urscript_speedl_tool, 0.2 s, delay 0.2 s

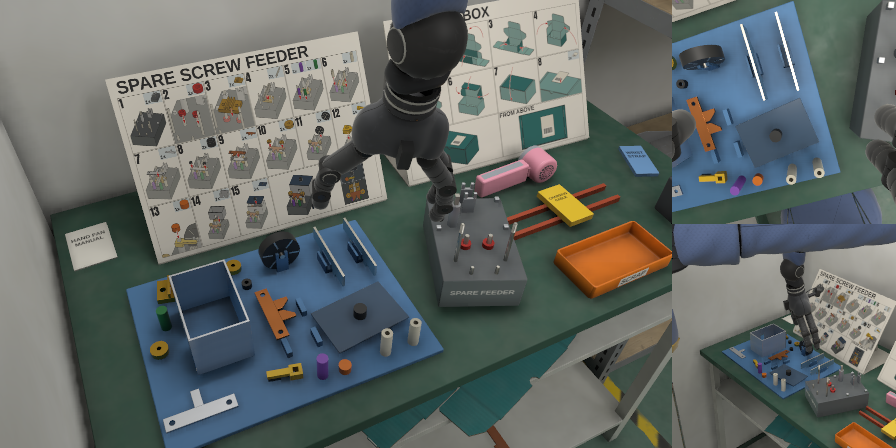R 61 530 608, -11 97 20, 99 10 7, 136, tips 0 -80 177, 15 79 178, -15 78 178. Base. Camera 734, 0 69 73, 100 0 0

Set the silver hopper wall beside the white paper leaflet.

speedl(in_tool([-0.079, -0.160, 0.007, -0.14, -0.12, 0.97]), a=5)
rq_move(24)
set_thumb([0.000, 0.000, 0.000])
set_index([0.000, 0.000, 0.000])
set_middle([0.000, 0.000, 0.000])
set_base([0.000, 0.000, 0.00])
